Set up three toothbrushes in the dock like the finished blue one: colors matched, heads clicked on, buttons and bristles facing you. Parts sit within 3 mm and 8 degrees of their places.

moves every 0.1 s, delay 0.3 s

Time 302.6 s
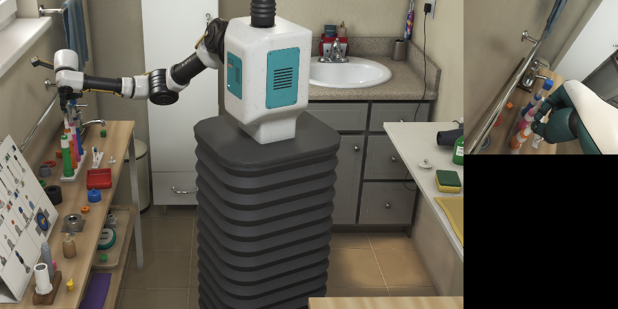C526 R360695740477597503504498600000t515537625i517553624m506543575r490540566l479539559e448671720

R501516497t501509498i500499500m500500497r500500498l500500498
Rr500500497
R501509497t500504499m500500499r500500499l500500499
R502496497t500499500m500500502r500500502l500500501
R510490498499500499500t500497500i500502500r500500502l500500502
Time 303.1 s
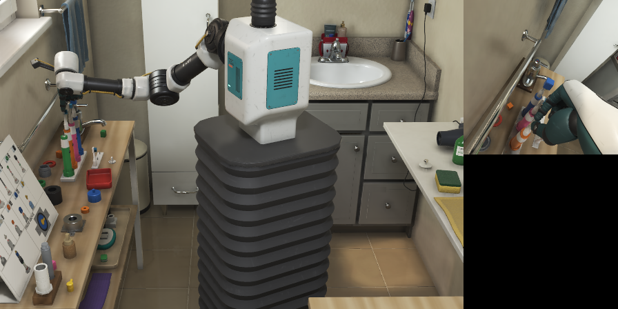C526 R360696741477597503504498600000t515537624i517552623m507544573r490540565l478539558e447671720

R524490500500499501500t500494500i500504500
R536497501t500490500i499511501
R535516503500498501500i499511501
R527536506499498501500i499509501
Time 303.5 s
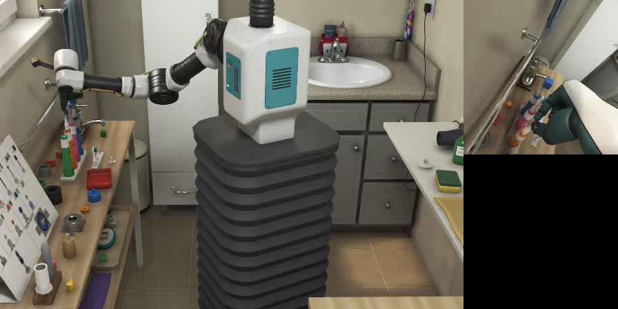C526 R361695740479598502504499600000t515537624i517552624m507543574r490540565l478539559e449670722

R520548508499498501500i499505501
R515549509i499503501
R515550509500499501500
R515548508500498502500
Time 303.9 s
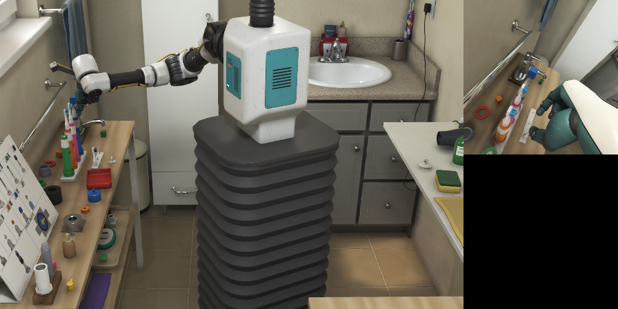C526 R375705743476597501501499600012t515527624i516565625m507544574r490540566l478539559e465662742

R514540507
R511530505500499501500
R506516502
hold
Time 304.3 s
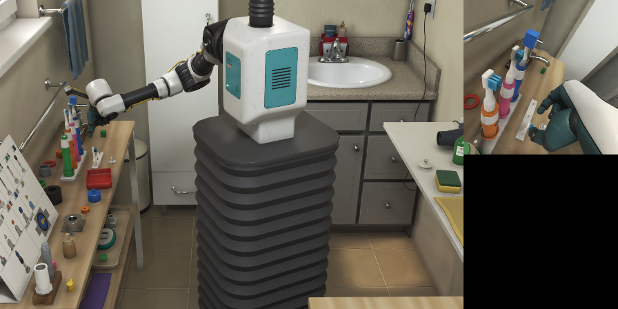C526 R380724746475597500499500600014t515527624i515567626m507544574r490540566l478539559e472668740

R500499499
hold
hold
hold
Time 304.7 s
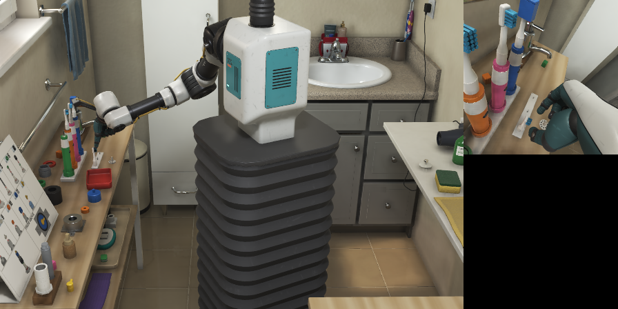C526 R383732748474596500498500600014t515527624i515567626m507544574r490540566l478539559e475672738

R500498499
R499498499
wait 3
R497505500
R493511500
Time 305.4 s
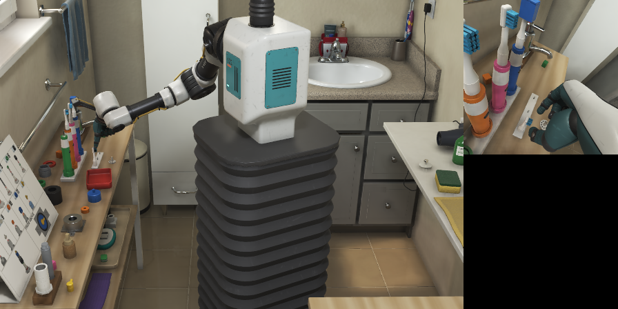C526 R383732748474597500498500600014t515527624i515567626m507544574r490540566l478539559e475672738

R493514499500500499500
R495513499
R498508499500500500500
hold
